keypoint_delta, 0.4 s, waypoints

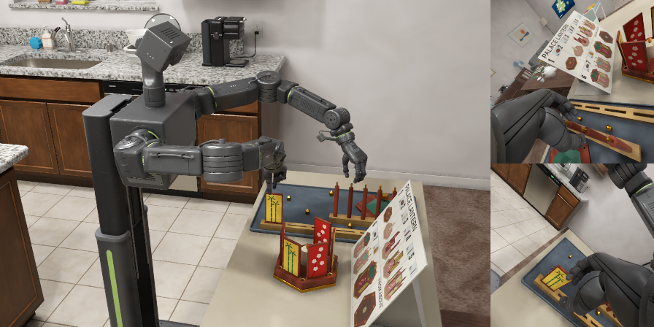R 67 788 1471, -1 100 -1, 23 1 97, 26, tips 12 20 104, 20 59 106, 5 59 105, -8 34 56, -18 33 50. L 339 796 1555, 0 100 1, -59 -1 81, 30, tips 12 -18 104, 20 -61 105, 5 -61 105, -8 -34 56, -18 -33 50. Base. Camera 979, -1 43 90, 100 2 0

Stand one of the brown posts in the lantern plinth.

R513524561503500506501500498t500500500i500500500r500500500l500500501 L499500503499500501505500495t500500500m500500500r499500500l500500500 B500500500
